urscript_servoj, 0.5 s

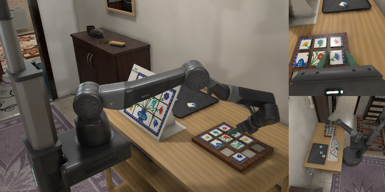R joints 29 87 20 38 97 57, 689 -267 51, 0 71 -70, 100 1 0, 54. Torso joints 517. Base. Camera -317 -1002 854, 49 75 -45, 82 -57 -6
servoj([0.5032, 1.5249, 0.3419, 0.6576, 1.6848, 0.9927])
rq_move(130)
set_torso([0.517])
set_base([0.000, 0.000, 0.0000])

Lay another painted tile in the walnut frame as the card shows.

servoj([0.4280, 1.3986, 0.5271, 0.6816, 1.6149, 1.0305])
rq_move(116)
set_base([0.000, 0.000, -0.0001])
